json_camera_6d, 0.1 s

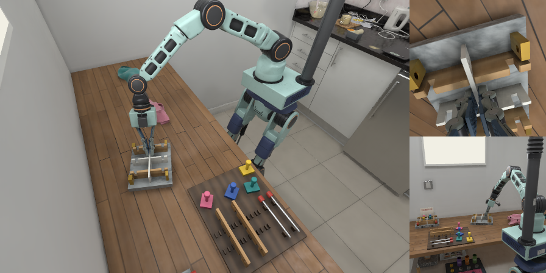R -232 61 903, 4 91 42, 99 -10 11, 5. Camera 765, 2 -69 -72
{"arm": {"position": [-0.232, 0.061, 0.903], "rotation": [-0.145, -0.410, 0.901, 0.989, -0.099, 0.114], "gripper": 0.005}}

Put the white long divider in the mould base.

{"arm": {"position": [-0.232, 0.062, 0.903], "rotation": [-0.145, -0.410, 0.901, 0.989, -0.099, 0.114], "gripper": 0.015}}
